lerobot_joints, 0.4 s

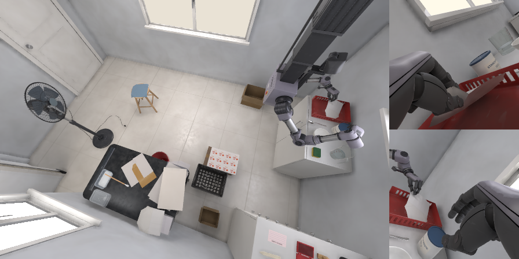R joints 47 22 102 79 -96 -27, 589 -200 1138, 19 43 -88, 36 81 47, 30, tips 15 24 124, 22 69 125, 5 69 125, -11 40 66, -27 38 60. L joints 23 28 87 86 -60 -56, 630 274 919, 43 -47 -77, -51 58 -64, 0, tips 15 -38 125, 21 -52 126, 5 -49 125, -12 -43 56, -28 -40 51. Torso joints 415. Base. Camera -373 -1032 2296, -18 35 -92, 94 34 -6
{"right_j1.pos": 46.9, "right_j2.pos": 22.0, "right_j3.pos": 101.7, "right_j4.pos": 78.7, "right_j5.pos": -95.7, "right_j6.pos": -27.1, "right_grip.pos": 31, "right_thumb_x.pos": 15.2, "right_thumb_y.pos": 24.2, "right_thumb_z.pos": 124.4, "right_index_x.pos": 22.5, "right_index_y.pos": 69.1, "right_index_z.pos": 125.3, "right_middle_x.pos": 5.0, "right_middle_y.pos": 69.3, "right_middle_z.pos": 125.0, "right_ring_x.pos": -11.3, "right_ring_y.pos": 40.1, "right_ring_z.pos": 66.2, "right_little_x.pos": -27.1, "right_little_y.pos": 37.8, "right_little_z.pos": 59.6, "left_j1.pos": 23.4, "left_j2.pos": 27.5, "left_j3.pos": 86.9, "left_j4.pos": 86.4, "left_j5.pos": -59.5, "left_j6.pos": -56.1, "left_grip.pos": 0, "left_thumb_x.pos": 15.4, "left_thumb_y.pos": -38.0, "left_thumb_z.pos": 125.1, "left_index_x.pos": 20.8, "left_index_y.pos": -51.8, "left_index_z.pos": 126.1, "left_middle_x.pos": 5.0, "left_middle_y.pos": -49.0, "left_middle_z.pos": 125.0, "left_ring_x.pos": -11.8, "left_ring_y.pos": -42.7, "left_ring_z.pos": 55.7, "left_little_x.pos": -27.7, "left_little_y.pos": -40.0, "left_little_z.pos": 50.7, "t1.pos": 414.9, "forward.pos": 0.0, "left.pos": 0.0, "turn_left.pos": 0.0}

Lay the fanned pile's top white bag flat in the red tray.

{"right_j1.pos": 46.9, "right_j2.pos": 22.0, "right_j3.pos": 101.7, "right_j4.pos": 78.7, "right_j5.pos": -95.7, "right_j6.pos": -27.1, "right_grip.pos": 32, "right_thumb_x.pos": 14.9, "right_thumb_y.pos": 23.7, "right_thumb_z.pos": 123.9, "right_index_x.pos": 22.2, "right_index_y.pos": 69.0, "right_index_z.pos": 125.4, "right_middle_x.pos": 5.0, "right_middle_y.pos": 69.4, "right_middle_z.pos": 125.1, "right_ring_x.pos": -11.2, "right_ring_y.pos": 40.1, "right_ring_z.pos": 65.5, "right_little_x.pos": -26.9, "right_little_y.pos": 37.7, "right_little_z.pos": 58.9, "left_j1.pos": 21.5, "left_j2.pos": 27.9, "left_j3.pos": 85.4, "left_j4.pos": 83.4, "left_j5.pos": -61.4, "left_j6.pos": -57.0, "left_grip.pos": 0, "left_thumb_x.pos": 16.7, "left_thumb_y.pos": -53.5, "left_thumb_z.pos": 119.7, "left_index_x.pos": 19.8, "left_index_y.pos": -41.1, "left_index_z.pos": 122.0, "left_middle_x.pos": 5.0, "left_middle_y.pos": -43.5, "left_middle_z.pos": 122.0, "left_ring_x.pos": -11.6, "left_ring_y.pos": -42.1, "left_ring_z.pos": 56.2, "left_little_x.pos": -27.3, "left_little_y.pos": -39.3, "left_little_z.pos": 51.4, "t1.pos": 414.9, "forward.pos": 0.0, "left.pos": -0.2, "turn_left.pos": 0.0}
